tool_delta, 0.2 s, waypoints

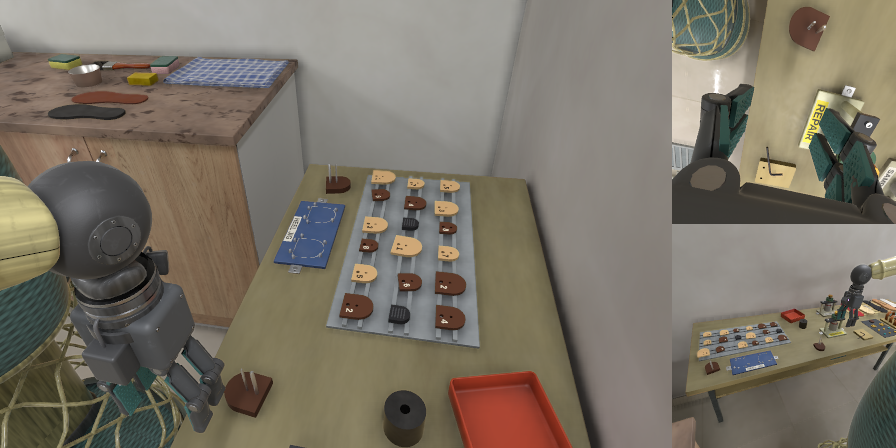R -190 422 261, 0 100 -1, 97 -1 -24, 72. Base. Camera 591, -2 61 79, 100 4 0

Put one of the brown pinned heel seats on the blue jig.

R510503503500500481500
